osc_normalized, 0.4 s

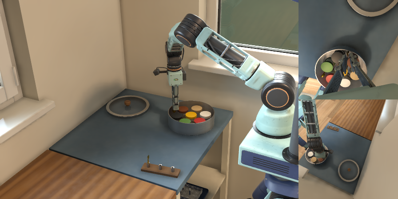R 534 -196 79, -2 0 -100, 59 -81 -1, 12. Base. Camera -254 1245 990, 48 -74 -47, -85 -52 -5

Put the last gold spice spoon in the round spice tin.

[-0.032, 0.139, 0.198, -0.001, -0.003, 0.150, 0.68, 0.000, 0.000, 0.000]
